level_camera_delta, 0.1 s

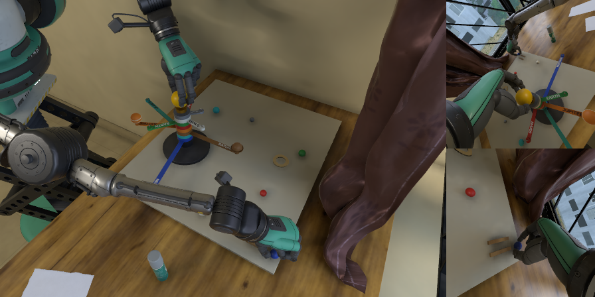R 113 614 259, 4 99 -16, 96 0 28, 9, tips 15 29 124, 15 64 126, 7 44 74, -10 40 66, -21 39 60. L -108 443 584, 0 100 0, -56 0 83, 34, tips 15 -21 124, 24 -70 125, 6 -70 124, -10 -43 56, -22 -42 51. Base. Camera 641, 0 74 68, 100 0 0

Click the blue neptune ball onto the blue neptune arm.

R500501499500500500495t500502500i501496500m500499500r500500500l500500500 L499505500500500501485t503479495i499511497m500508498r500501500l501500501 B500500500
